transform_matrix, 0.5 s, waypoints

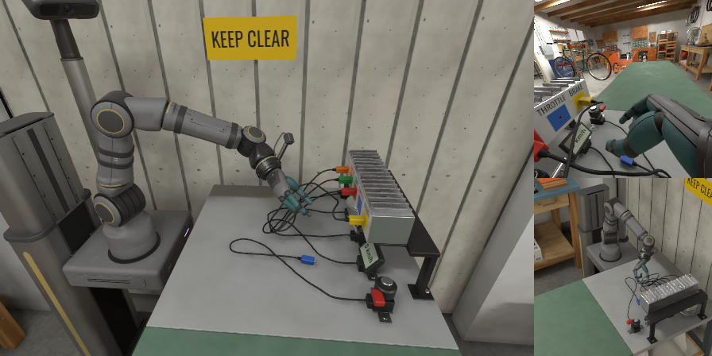R 569 -69 151, 77 -7 -63, -9 -100 0, 21, tips 13 16 105, 13 62 105, 5 37 63. Base. Camera 527 -606 536, -8 86 -50, 100 8 -2
matrix: 0.631 -0.092 0.771 0.569 -0.061 -0.996 -0.069 -0.069 0.774 -0.003 -0.633 0.151; gripper: 0.021; thumb: 0.013 0.016 0.105; index: 0.013 0.062 0.105; middle: 0.005 0.037 0.063
base: 0.000 0.000 0.000

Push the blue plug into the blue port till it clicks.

matrix: 0.772 -0.172 0.612 0.504 -0.137 -0.985 -0.103 -0.083 0.620 -0.004 -0.784 0.134; middle: 0.005 0.036 0.062
